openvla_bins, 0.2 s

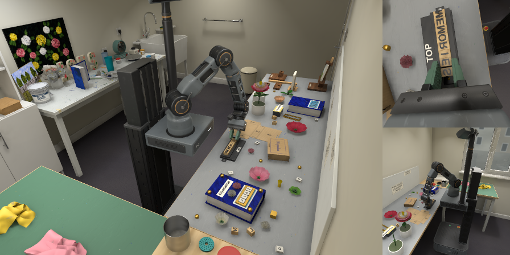R 246 57 1457, -24 97 -10, -89 -18 43, 25. Base. Camera 1677, -5 -85 -53

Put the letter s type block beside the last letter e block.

128 131 128 128 126 131 54 128 128 128
